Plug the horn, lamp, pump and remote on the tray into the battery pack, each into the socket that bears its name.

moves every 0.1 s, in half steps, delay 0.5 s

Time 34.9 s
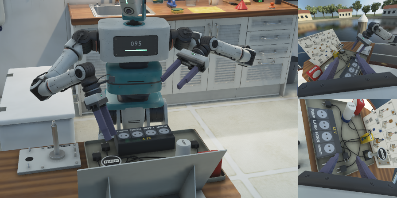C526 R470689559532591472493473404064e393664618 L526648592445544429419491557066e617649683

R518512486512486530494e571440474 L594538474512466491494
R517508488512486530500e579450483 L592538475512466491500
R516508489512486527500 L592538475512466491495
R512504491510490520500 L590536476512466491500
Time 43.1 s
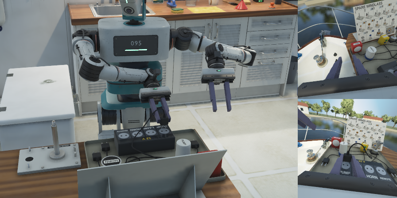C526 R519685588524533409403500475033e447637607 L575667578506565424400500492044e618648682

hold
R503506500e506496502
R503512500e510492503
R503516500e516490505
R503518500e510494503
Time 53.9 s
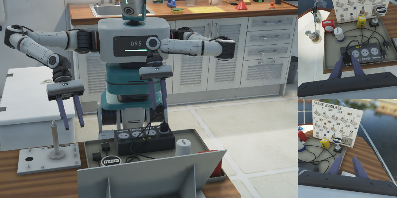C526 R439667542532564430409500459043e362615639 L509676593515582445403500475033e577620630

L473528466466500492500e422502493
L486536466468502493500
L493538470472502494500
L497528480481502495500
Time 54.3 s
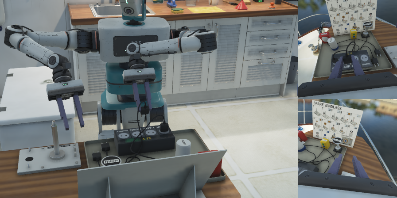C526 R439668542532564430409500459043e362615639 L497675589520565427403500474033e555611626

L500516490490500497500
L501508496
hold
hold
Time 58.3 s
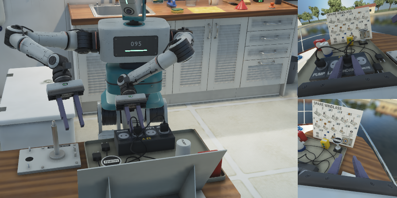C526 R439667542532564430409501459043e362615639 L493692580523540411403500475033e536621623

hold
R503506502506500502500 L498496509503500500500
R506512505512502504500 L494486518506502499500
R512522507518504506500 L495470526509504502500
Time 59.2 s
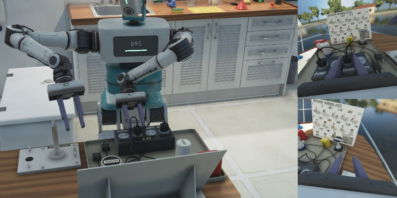C526 R440669542530569434409501460043e365613636 L492689583522542412403500476046e537619623

R521534516533504513500 L584464486506504502500e610468537
R519534517534506511500 L597480486504504501500e617482545
R519534517534506511500 L602490485504502501500e623504550
R521532516533504513500 L603494484506502499500
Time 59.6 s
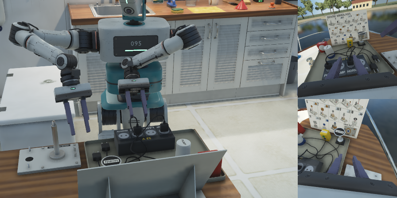C526 R445678546520586454407502463043e376608626 L497673586516550415402501482046e550603628

R521532516533504513500 L603494484506502499500
R522530517533504513500 L605492485504502501500
R519530517531504512500 L605492485504502501500e597520593
R519526515527504511500 L606492483504502501500e584522598
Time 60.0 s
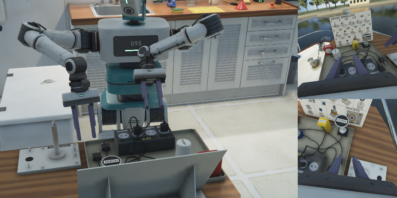C526 R449685549511597477405503467043e389607617 L517667583513553416401500484046e576599638

R513520510521504509500 L603494484504502501500e574530597
R508512506514502505500 L602496485506502499500e562536593
R503506502 L597504486507504501500e549544584
L587510489509506502500e536544571
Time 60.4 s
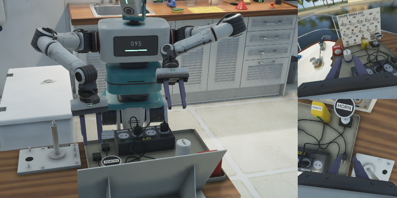C526 R453691553502600499405502470043e406612609 L537666581511556418401500486046e600603656

L565514492509504502500e523536546
L540510493507504501500e513528525
L520506497e504516508
hold
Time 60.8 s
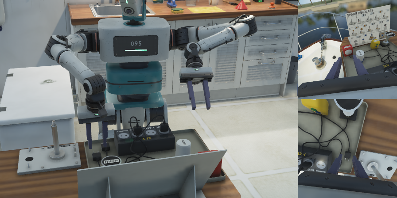C526 R456695555497599513404501472043e415616606 L560665577509560420401500489046e614611676

hold
hold
R499514504508500503500
R497530508516500505500
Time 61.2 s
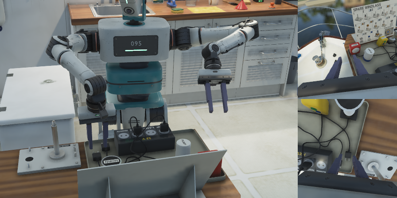C526 R456695555497599513404500472043e415616606 L572667575505564424400499493046e618617683

R498544509518500506500
R498550509518500506500
R497544510
R498536509
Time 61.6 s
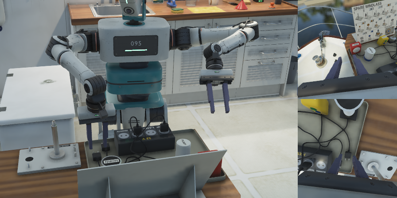C526 R456695555497599513404500472043e416617606 L572668576506564424400500492046e618617683

R497526508500500500500
R497532508502500501460
R497532508503500500460
R499504502501500498460
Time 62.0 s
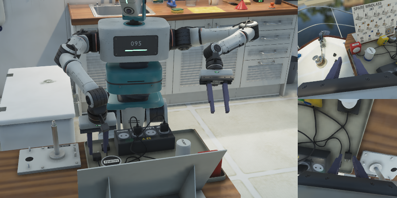C526 R455706557492596527404500472043e425627604 L572668575506564424400500492046e618617683

R497504500500500500460
hold
hold
hold
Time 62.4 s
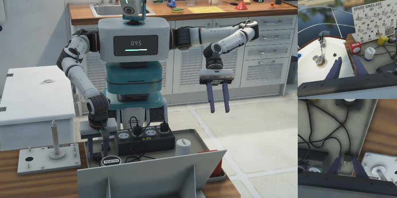C526 R455710558492596527404500472042e424629604 L572668575506564424400500493046e618617683

hold
R500492497496500499500
R500480497488502499500
R505458504481502495500
R512444514473500492500e424424520
R521442532469500491500e421418530
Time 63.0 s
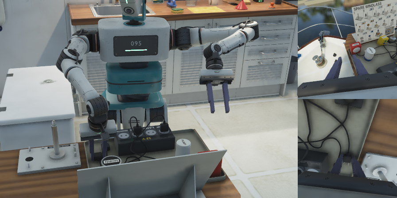C526 R455710558492596527404500472033e424629604 L572667576506564424400500492046e618617683

R525446550469500491500e428422538
R529446560469500491500e438432541
R534442567467500490500e446438544
R535442570467500490500e457440545
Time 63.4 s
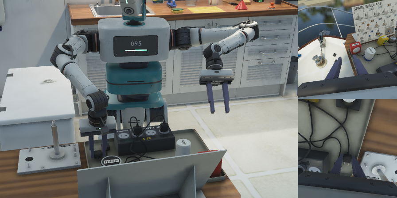C526 R456703559495599513404499473033e412617606 L572668575506564424400500493046e618617683

R535444570467500490500
R539452561467500490500
R545462547467500490500
R551474532466500492500
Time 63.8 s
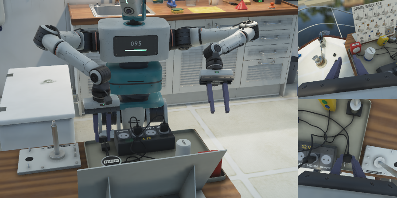C526 R461692569501600490404499474033e398602615 L572668576505564424400500493046e618617683

R559486518465500490500
R566492513465500490500
R567492511465502490500
R564492512465502490500e597488486
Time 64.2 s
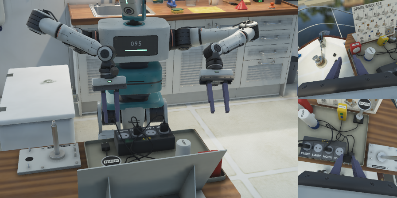C526 R469680583509593465404499474033e395590623 L572667576506564424400500492046e618617683

R564492512465500490500e604496489
R562494508463500489500e609510490
R559498505464500487500e612522493
R551512496464500487500e610536492
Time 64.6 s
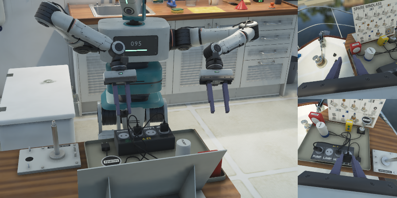C526 R483677587515580441403498474033e410585621 L572668576506564424400500492046e618617683

R541526486465500490500
R532534479466500492500e588574487
R523536477471500492500e563586480
R513532483478500493500e536574480
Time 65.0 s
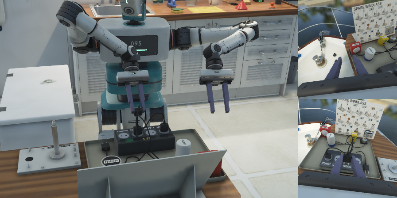C526 R496676589519559422403499475033e434587619 L572668576506564424400500492046e618617683

R507520491488500496500e515550487
R502510494494500498500e503526492
Re500510497
hold
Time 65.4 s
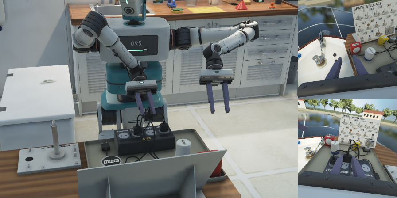C526 R505682585523533409403500475033e453602616 L572668576506564424400500492046e618617683

hold
hold
R500506500499498502500
R499512502
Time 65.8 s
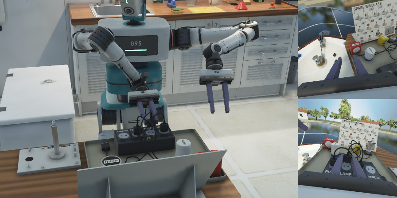C526 R506685583524527407403501475033e455609614 L572668576506564424400500492046e618617683

R499514502
R500516500502500501500e495522491
R500516500e488526486
R500514497502500501500e489522489
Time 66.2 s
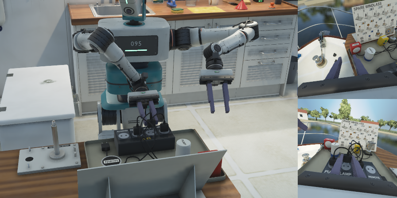C526 R506686584524527407403500475033e455609614 L572667576506564424400500492046e618617683

Re494512495
hold
hold
hold
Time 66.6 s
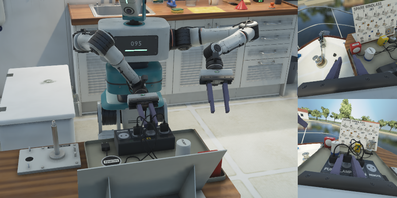C526 R506689584524527407403500475033e455613613 L572667576506564424400500492046e618617683

R500512497502500501500
R500520497503500502500
R498526496504500501500
R498532496506498502500
R498538496508498503500
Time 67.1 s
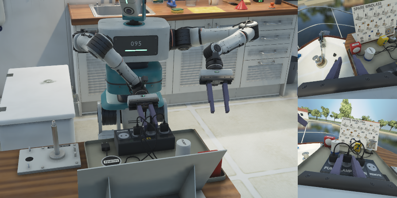C526 R506690584524528407403499475033e454615612 L572667576506564424400500492046e618617683

R498536496509500505500
R498538493
hold
hold
